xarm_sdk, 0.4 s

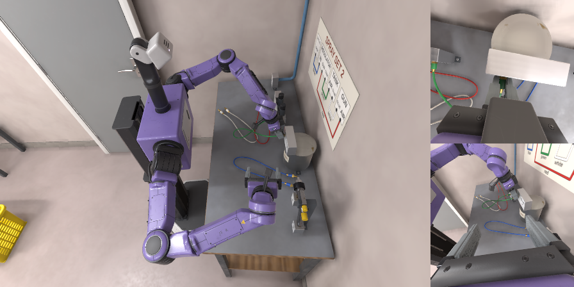R 436 -286 330, 16 89 -42, 99 -16 5, 94. L 574 10 182, 39 -4 -92, -9 -100 0, 15. Base. Camera 341 -735 1080, -8 63 -77, 99 -2 -12
right.set_servo_cartesian([436.4, -285.9, 330.1, 173.9, -64.8, 86.3])
right.set_gripper_position(850)
left.set_servo_cartesian([573.7, 10.0, 181.6, 179.9, -23.0, -5.2])
left.set_gripper_position(131)
base.move(0.0, 0.0, 0.0)

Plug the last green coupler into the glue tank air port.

right.set_servo_cartesian([435.8, -285.9, 330.3, 173.9, -64.8, 86.3])
left.set_servo_cartesian([569.6, 9.8, 181.3, 179.9, -23.2, -5.2])
left.set_gripper_position(0)
